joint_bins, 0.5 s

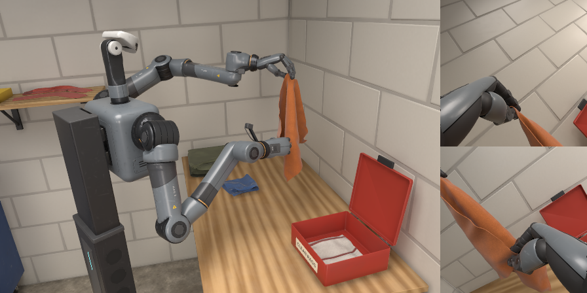R joints -13 14 4 137 9 -46 84, 542 -303 353, 76 58 -29, 62 -79 6, 0, tips 15 40 123, 24 49 124, 6 49 125, -13 47 121. L joints 111 28 -87 82 29 -23 89, 612 -288 593, 45 -54 -71, -45 55 -71, 0, tips 13 -42 124, 24 -49 124, 6 -50 126, -13 -48 121. Torso joints 748. Base. Camera -415 -1124 844, 58 73 -37, 77 -64 -6

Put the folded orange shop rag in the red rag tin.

120 137 130 138 105 131 111 0 128 128 128 128 128 128 128 128 128 128 128 128 129 142 121 148 133 117 130 0 128 128 128 128 128 128 128 128 128 128 128 128 127 128 128 128
